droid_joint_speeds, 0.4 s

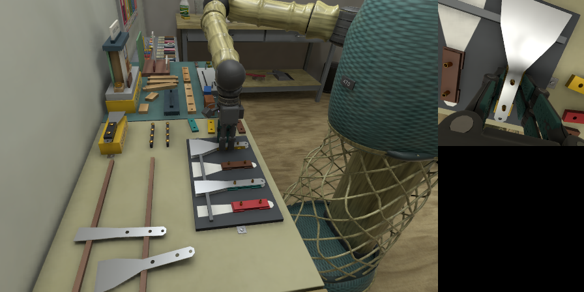R joints 95 36 73 122 86 76 -89, 576 -33 37, 0 0 -100, -7 -100 0, 31. Torso joints 658. Base. Camera 778 635 523, -21 -78 -59, -97 23 4

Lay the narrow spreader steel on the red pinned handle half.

[0.04, 0.00, 0.02, 0.00, 0.05, 0.02, 0.00, 0.66, 0.000, 0.000, 0.000, 0.000]
